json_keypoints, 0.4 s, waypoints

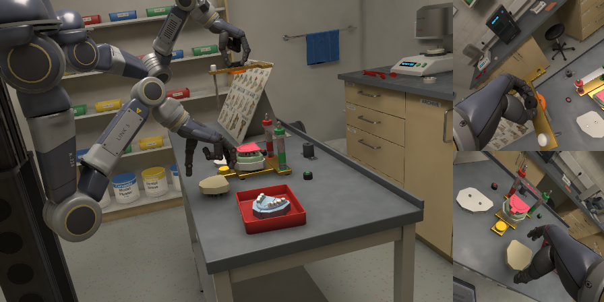R 381 -79 74, 0 0 -100, 100 2 0, 91, tips 15 -7 124, 24 100 125, 6 100 125, -10 40 66, -21 39 59. L 544 207 293, 0 0 -100, -100 2 0, 23, tips 15 -25 125, 24 -64 125, 6 -64 125, -10 -43 56, -22 -42 51. Base. Camera 285 -940 393, 16 94 -31, 97 -21 -13
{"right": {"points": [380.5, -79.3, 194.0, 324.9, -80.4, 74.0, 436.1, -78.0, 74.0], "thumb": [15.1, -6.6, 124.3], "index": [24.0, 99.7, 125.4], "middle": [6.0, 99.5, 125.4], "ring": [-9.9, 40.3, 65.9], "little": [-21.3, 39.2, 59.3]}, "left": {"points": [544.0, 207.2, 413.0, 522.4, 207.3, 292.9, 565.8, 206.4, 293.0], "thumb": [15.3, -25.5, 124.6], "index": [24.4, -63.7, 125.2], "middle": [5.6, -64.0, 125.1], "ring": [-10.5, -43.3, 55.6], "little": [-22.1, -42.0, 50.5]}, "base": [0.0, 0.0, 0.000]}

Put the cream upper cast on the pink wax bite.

{"right": {"points": [380.6, -79.1, 188.0, 326.6, -80.3, 68.0, 434.5, -78.1, 68.0], "thumb": [15.1, -2.6, 125.3], "index": [23.9, 99.5, 125.4], "middle": [6.0, 98.5, 125.4], "ring": [-9.9, 40.1, 65.8], "little": [-20.7, 38.8, 59.6]}, "left": {"points": [542.9, 206.8, 413.2, 528.6, 207.2, 293.2, 557.9, 206.7, 293.3], "thumb": [16.9, -44.5, 119.6], "index": [22.5, -53.0, 121.6], "middle": [5.6, -55.1, 121.4], "ring": [-10.7, -43.6, 55.4], "little": [-21.4, -41.2, 51.1]}, "base": [0.3, 0.2, 0.000]}
